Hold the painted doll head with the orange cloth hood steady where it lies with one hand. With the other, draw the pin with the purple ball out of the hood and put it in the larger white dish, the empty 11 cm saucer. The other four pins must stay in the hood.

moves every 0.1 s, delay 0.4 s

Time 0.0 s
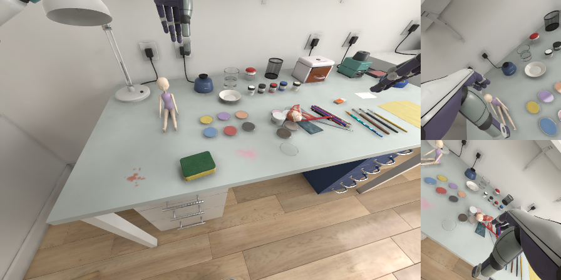C547 R600540316500600500479500598093t515490622i521603619m504605623r487605619l472601598e632547238 L482524360500600500521500402093t515510622i521397619m504395623r487394619l472398598e422506294

hold
R500502500e499504502 L500502500e500505503
R500507500e498513507 L500507500e502517506
R500513501e497523511 L500515501e503528509
R500519501e496529512 L500521501499500500500e503535511
R500523500499500500500e495533512 L500524501e502539512
R500527500e494536510 L500528500e501542511
R499525501e495532507 L499525500e501535509
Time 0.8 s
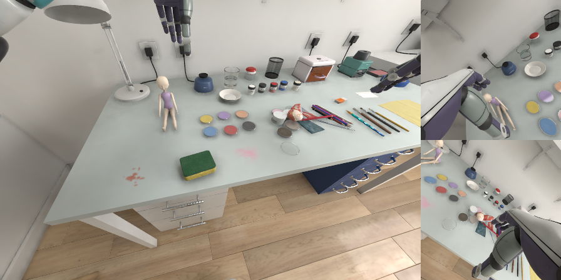C547 R601540316500600500479500598093t515490622i521603619m504605623r487605619l472601598e632547239 L482524359500600500521500402093t515510622i521397619m504395623r487394619l472398598e423507294

R499519500e497525506 L500519500e501528508
R500518499e497525507 L500518500e502526508
R500518500e497525507 L500519500e501526508
R500519500e497525507 L500519500e501527509
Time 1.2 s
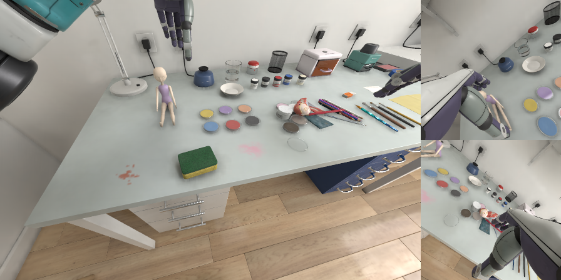C547 R601542313500600499479501598093t515490622i521603619m504605623r487605619l472601598e630552240 L483527356500600499521499402093t515510622i521397619m504395623r487394619l472398598e424515295

R500519499e497526508 L500519499e502528509
R500519499e496526508 L500519499e502529509
R500519499e497525507 L500518499e502526508
R500519499e497525508 L500518499e500523508
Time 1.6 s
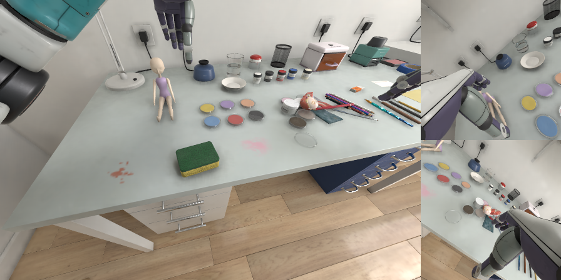C547 R602542310500600499479501598093t515490622i521603619m504605623r487605619l472601598e629555239 L484527353500600499521499402093t515510622i521397619m504395623r487394619l472398598e425519296

R500519500e496526509 L500519500e497519507
R500517500e497524509 L500517499e496515506
R500516498e497524509 L500515498e495512506
R501514498e497523511 L500513498e496511506
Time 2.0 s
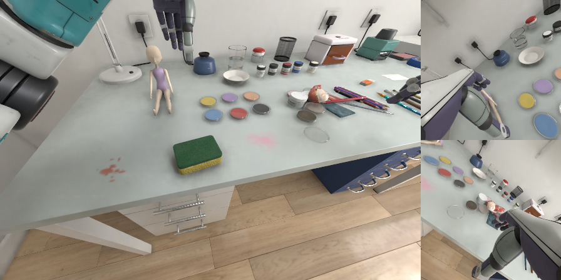C547 R603542305500600499479501598093t515490622i521603619m504605623r487605619l472601598e629557239 L485526349500600499521499402093t515510622i521397619m504395623r487394619l472398598e427521296

R500509499501500500500e498517510 L500507498e497508505
R500502499e500508505 L500500498501500500500e499502502
Le499499500
hold
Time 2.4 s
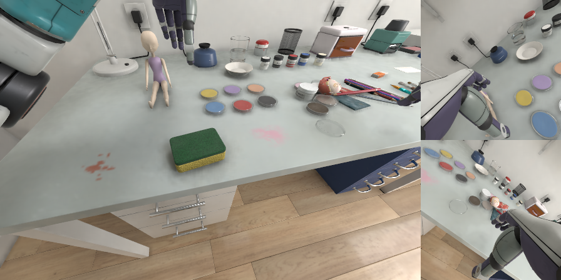C547 R604540301500600499479501598093t515490622i521603619m504605623r487605619l472601598e628559239 L485525345500600499521499402093t515510622i521397619m504395623r487394619l472398598e426519295

hold
hold
R500500499
Li499500500m500507501r500502501
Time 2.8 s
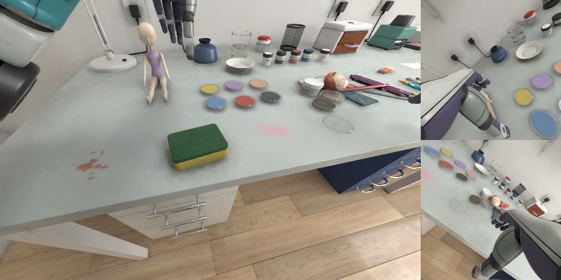C547 R604538300500600500479500598093t515490622i521603619m504605623r487605619l472601598e628560240 L486522343500600500522500402093t515510622i521397619m504395623r487394619l472398598e425518294

Li497500500m500531498r500521503l500508504
Li495500500m501551485r500546496l502530507
Lm502555472r503565471l507557493
Li497500500m502538471r504551461l510559473
Ll508539470
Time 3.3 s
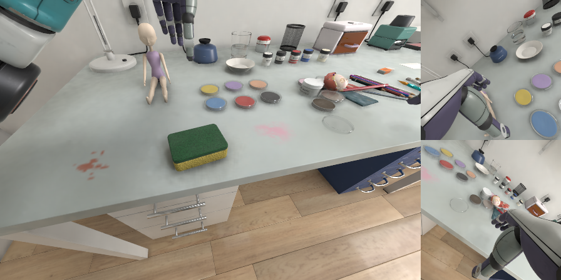C547 R604538299500600500479500598093t515490622i521603619m504605623r487605619l472601598e628560240 L486522343500600500522500402093t515510622i521397619m504399623r488396620l472399598e425518294

Lm501507491r502508484l504516476
Lm500504493r500502496l502504489
Lm500502494r500503493
Rr500498501 Ll501500497
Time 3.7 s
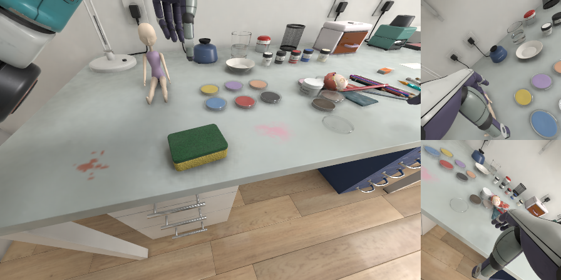C547 R604538299500600500479500598093t515490622i521603619m504605623r487605619l472601598e628560240 L486522343500600500522500402068t515510622i516397619m506458597r490463593l479460589e425518294

Ri501500500m501500500r500479503l501492504
Ri502500500m502500500r500454495l502470507
Rr503435471l507443493
Ri502500500r504449461l509441473
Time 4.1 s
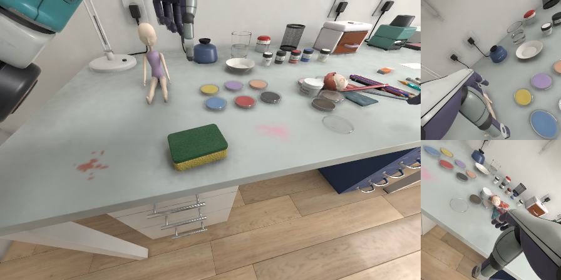C547 R604538299500600500479500598093t515490622i521603619m504605623r487605619l472601598e628560240 L486522343500600500522500402065t515510622i516397619m506463588r491468581l482468572e425518294

Rr503471463l507461470
Rr502491480l504485478
Rl502497492
R500499502500500501500t500502500i500499501m500498500r500499496l502499494 Lt500498500i500502501
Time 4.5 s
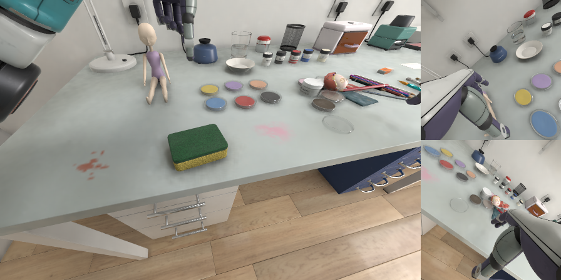C547 R604538299500600500479500598093t515490622i523603619m506605623r489549608l476560603e628560240 L486522343500600500522500402065t515510622i516397619m506463587r491468579l482468570e425518294

R499496511500503504500t500505500i500496501m500495500e504491498 Lt500494500i500505502
R499493522500505507500t500505500e507482497 Lt500491500i500508502
R499489533500508511500t500505500m500495500e509474499 Lt500489500i500509502
R498487541500510514500e508472506 Lt500490498i499509500
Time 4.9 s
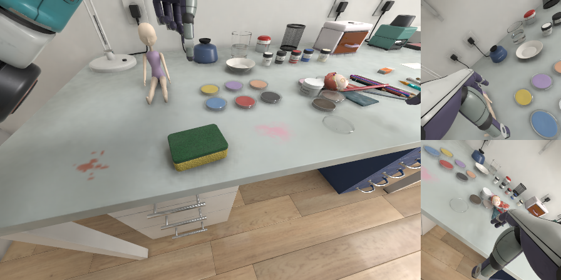C547 R604538300500600500479500598093t515490622i524603619m506605623r492532580l481533575e628560240 L486522343500600500522500402065t515510622i516397619m506463587r491468579l482468570e425518294

R498486544500510515500t500502500i500498501 Lt500489492i499509496
R498486545501510515500 Lt500489487i499509490
R497486545501511515500 Lt500491487i501510486
R496486545501511515500 Lt501491491i502510488
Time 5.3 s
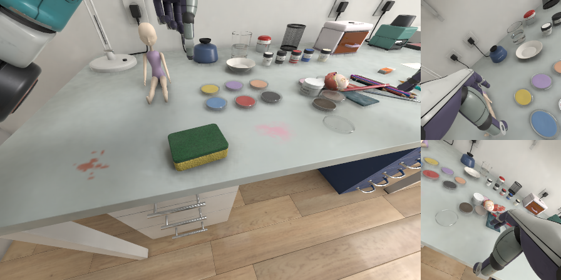C547 R603534311487599500488498599089t515496622i524599620m506600623r491532578l481533571e631553239 L486522343500600500521500402050t515500622i516406621m506463587r491468579l482468570e425518294

R495489545501511515500 Lt501491494i502510493
R493495541501510514500 Lt502490496i502510497
R489507528501508511500 Lt501489497i501509499
R487515514501505507500 Lt501489499i501510499
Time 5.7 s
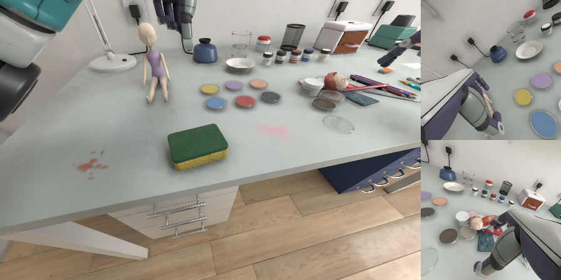C547 R601528331465594503504498600086t515497622i524598621m506598623r491532578l481533571e633542246 L486522343500600500521500402031t515487609i515418610m506463587r491468579l482468570e425518294

R489516505 Li500502500
R492513502500501501500 Lt500497499i501505498m500501498r500501498l501500499
R495507500 Lt500506500i500501500m500501500r500500499l500500501
Lt500503500i500504500l500500501
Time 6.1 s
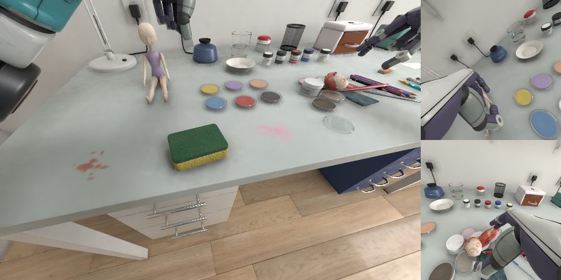C547 R597529346449586509517500599086t515497622i524597621m506598623r491532578l481533571e633535252 L486522343500600500521500402013t517475604i517430605m506463587r491468579l482468570e425518294

Lt500499500i500503500m500500501
hold
Lt500495500i500502500
Lt501497498i501504498l501500500
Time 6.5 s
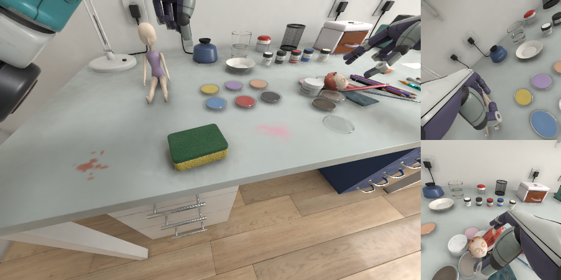C547 R594533347448585509518500598086t515497622i524597621m506598623r491532578l481533571e633537250 L486522343500600500522500402008t517472604i518435604m506464586r491469578l482468570e425518294

L500499499t501489495i502512494m500501497r500501496l501500497
Lt500499500i500500501m500499500r500500499l500500501
Lt500497499i500502499m500500499r500501499l501500500
Lt500504503i499493503m500499502r500500501l500499502
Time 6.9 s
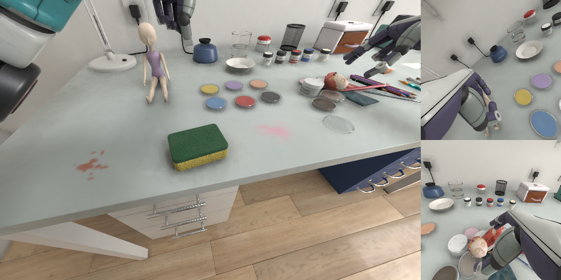C547 R594533347448585510518500598086t515497622i524597621m506598623r491532578l481533571e633537250 L486522343500600500521500402003t517469604i518437605m506464587r491468578l482468570e425518294

R500499499
hold
R500499500 Le495490497
R500499500 L501499500e488477492
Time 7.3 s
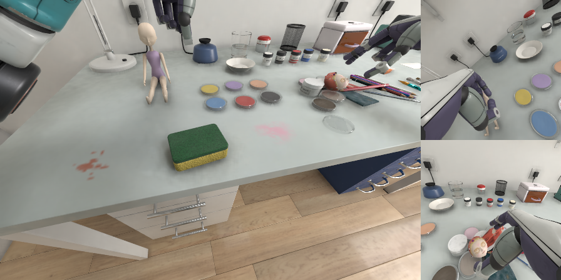C547 R594533347448585510518500598086t515497622i524597621m506598623r491532578l481533571e633537250 L486522343500600500521500402000t518464602i519442603m506464586r491469578l482468570e425518294

Le486470489
L500499499t499500500e487467487
Le488466485
Le492466485
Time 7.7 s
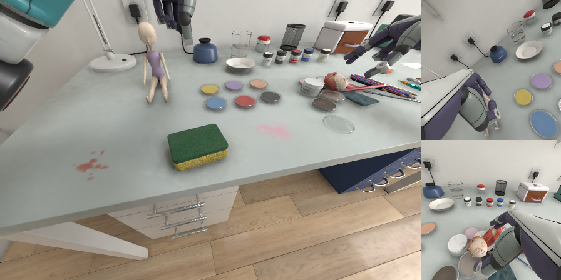C547 R594533347448585510518500598086t515497622i524597621m506598623r491532578l481533571e633537250 L486522343500600500521500402001t518466604i519438604m506464587r491469578l482467570e424516294

Le494466483
Le497465482
Le500466482
Le502474486
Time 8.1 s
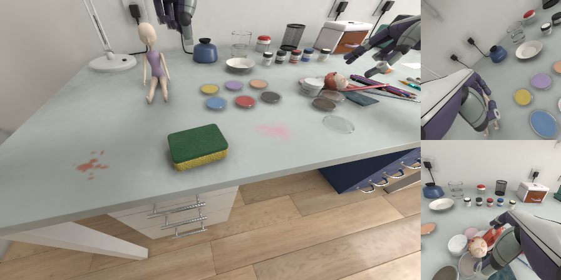C547 R594533347448585510518500598086t515497622i524597621m506598623r491532578l481533571e633537251 L486522343500600500521500402001t517466604i519438604m506464587r491469578l482467570e419502288

hold
hold
hold
hold
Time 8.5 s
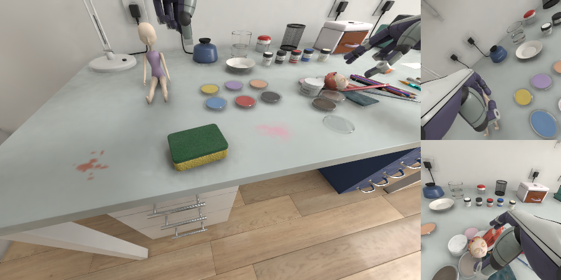C547 R594533347448585510518500598086t515497622i524597621m506598623r491532578l481533571e633537251 L486522343500600500522500402001t517466604i519438604m506464587r491469578l482467570e418487281

L501500500500501500500
L510500500501503498500e503499501
L523499501502507496500e508500504
R501499499 L536499501503511494500e511503507
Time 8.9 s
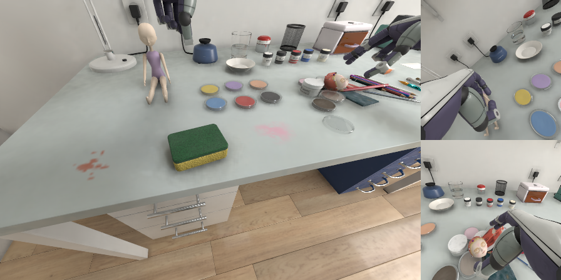C547 R594533347448585510518500598086t515497622i524597621m506598623r491532578l481533571e633537251 L486522343500600500521500402001t517466604i519438604m506464587r491469578l482467570e418484279

L543502503504513492500
L545501504504514491500
L546501504504514491500
L546501504504514491500e517511512
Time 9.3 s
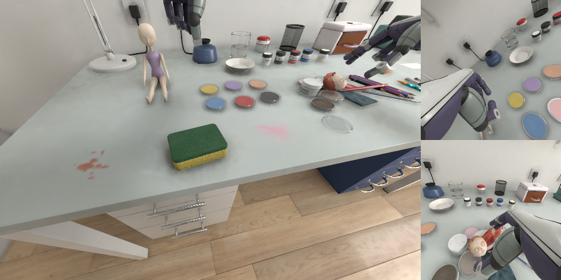C547 R594533347448585510518500598086t515497622i524597621m506598623r491532578l481533571e632537251 L493522344504600502514501401001t517466604i519438604m506464587r491469578l482467570e420484280

L547501503504514491500e518510511
R500499498 L548500502504514491500
L548501503504514491500
L547502504504515491500
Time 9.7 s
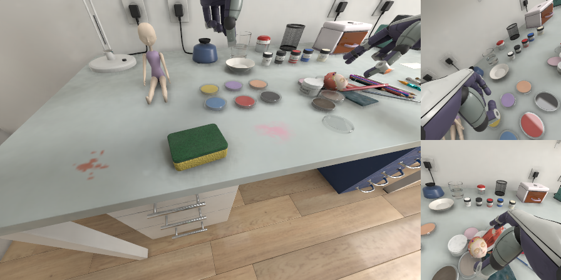C547 R594533347448585509518500598086t515497622i524597621m506598623r491532578l481533571e633537251 L514523346517598505493506400001t517466604i519438604m506464587r491469578l482467570e427488285

L546502504505515491500e523517511
R500499500 L546501503505514491500e524513508
L547501503504514491500e528508506
L547501504504514491500e530509505
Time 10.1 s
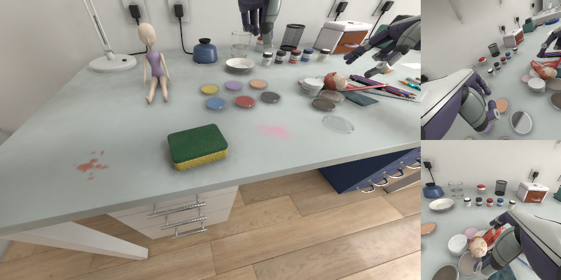C547 R594533347448585510518500598086t515497622i524597621m506598623r491532578l481533571e632537250 L535523347531595505473514405001t517466604i519438604m506464587r491469578l482467570e436494291

L546503505504514491500e532510504
L545507503504513491500e532516504
L542513502504512492500e533525505
L532519501503507495500
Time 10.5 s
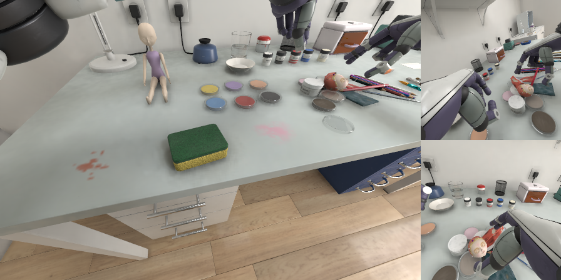C547 R594533347448585510518500598086t515497622i524597621m506598623r491532578l481533571e633537250 L556524349544590502456524414001t517466604i519438604m506464587r491469578l482467570e447500295

L520520499501502498500
L511517497
L507513499
L504506499
